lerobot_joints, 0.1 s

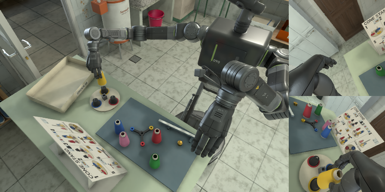R joints 42 72 -12 65 93 -88 -51, 440 -582 174, 0 0 -100, 82 57 0, 32, tips 15 22 124, 24 68 125, 6 69 125, -10 43 56, -22 42 51. L joints 95 8 -46 64 43 -105 37, 603 71 380, 0 0 -100, -100 0 0, 96, tips 15 12 123, 21 -106 124, 4 -106 125, -13 -107 122, -28 -104 102. Torso joints 339. Camera 938 78 941, -51 -36 -78, -56 83 -1
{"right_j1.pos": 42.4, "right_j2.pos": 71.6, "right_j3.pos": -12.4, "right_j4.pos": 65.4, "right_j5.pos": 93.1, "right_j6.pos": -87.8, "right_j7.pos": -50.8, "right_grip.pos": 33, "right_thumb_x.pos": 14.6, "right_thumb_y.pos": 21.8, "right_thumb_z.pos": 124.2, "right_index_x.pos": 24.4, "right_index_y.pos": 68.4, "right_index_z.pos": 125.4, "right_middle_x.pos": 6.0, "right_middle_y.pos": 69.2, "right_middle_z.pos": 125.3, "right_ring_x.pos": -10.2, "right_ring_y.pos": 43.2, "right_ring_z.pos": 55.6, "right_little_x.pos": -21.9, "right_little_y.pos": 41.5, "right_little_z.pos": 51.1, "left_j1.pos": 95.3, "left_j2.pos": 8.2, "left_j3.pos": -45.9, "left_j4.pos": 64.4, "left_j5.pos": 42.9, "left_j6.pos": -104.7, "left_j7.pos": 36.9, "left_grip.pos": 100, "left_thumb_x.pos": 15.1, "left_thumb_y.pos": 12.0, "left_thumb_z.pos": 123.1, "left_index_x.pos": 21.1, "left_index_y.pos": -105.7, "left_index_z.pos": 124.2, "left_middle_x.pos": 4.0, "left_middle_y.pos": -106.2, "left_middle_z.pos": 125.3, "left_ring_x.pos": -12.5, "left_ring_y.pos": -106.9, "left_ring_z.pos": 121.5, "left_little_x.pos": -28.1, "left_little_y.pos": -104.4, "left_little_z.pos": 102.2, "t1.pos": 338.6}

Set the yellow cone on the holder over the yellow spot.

{"right_j1.pos": 38.5, "right_j2.pos": 71.5, "right_j3.pos": -11.4, "right_j4.pos": 64.6, "right_j5.pos": 93.8, "right_j6.pos": -85.3, "right_j7.pos": -53.1, "right_grip.pos": 18, "right_thumb_x.pos": 16.9, "right_thumb_y.pos": 44.7, "right_thumb_z.pos": 118.2, "right_index_x.pos": 22.4, "right_index_y.pos": 57.4, "right_index_z.pos": 122.5, "right_middle_x.pos": 6.3, "right_middle_y.pos": 59.3, "right_middle_z.pos": 121.3, "right_ring_x.pos": -10.5, "right_ring_y.pos": 42.7, "right_ring_z.pos": 55.7, "right_little_x.pos": -21.3, "right_little_y.pos": 41.0, "right_little_z.pos": 51.5, "left_j1.pos": 95.3, "left_j2.pos": 8.2, "left_j3.pos": -45.9, "left_j4.pos": 64.5, "left_j5.pos": 43.0, "left_j6.pos": -104.7, "left_j7.pos": 36.9, "left_grip.pos": 100, "left_thumb_x.pos": 15.1, "left_thumb_y.pos": 12.0, "left_thumb_z.pos": 123.1, "left_index_x.pos": 21.1, "left_index_y.pos": -105.7, "left_index_z.pos": 124.2, "left_middle_x.pos": 4.0, "left_middle_y.pos": -106.2, "left_middle_z.pos": 125.3, "left_ring_x.pos": -12.5, "left_ring_y.pos": -106.9, "left_ring_z.pos": 121.5, "left_little_x.pos": -28.1, "left_little_y.pos": -104.4, "left_little_z.pos": 102.2, "t1.pos": 338.6}
